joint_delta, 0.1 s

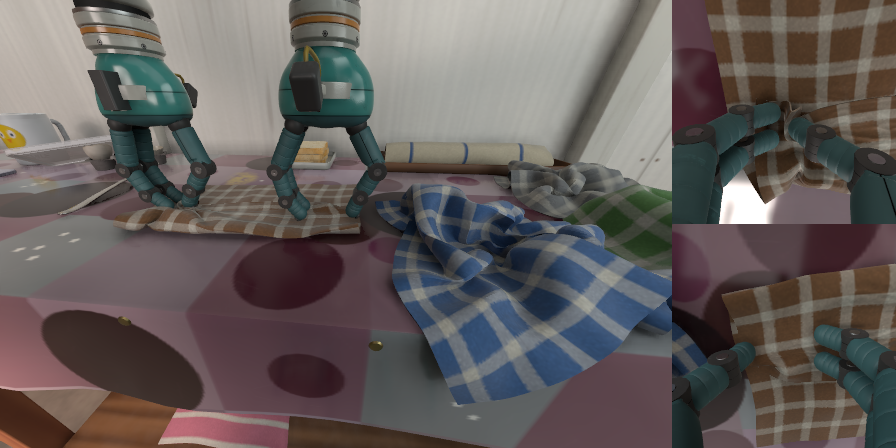R joints 118 34 -84 101 93 -81 2, 428 44 818, -1 1 -100, -1 100 1, 44, tips 0 -31 145, 12 31 146, -12 31 146. L joints 125 81 -107 123 -84 67 -26, 433 237 817, 0 0 -100, -1 -100 0, 6, tips 0 12 144, 12 -11 145, -12 -11 145. Torso joints 376. Base. Head 6 29. Camera 184 9 925, 87 9 -48, 10 -99 0

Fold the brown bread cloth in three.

R499499498498500499499511t500493501i500504501m500503500 L499500499499499499499509t500506501i500493501m500494501 B500500500 E500500
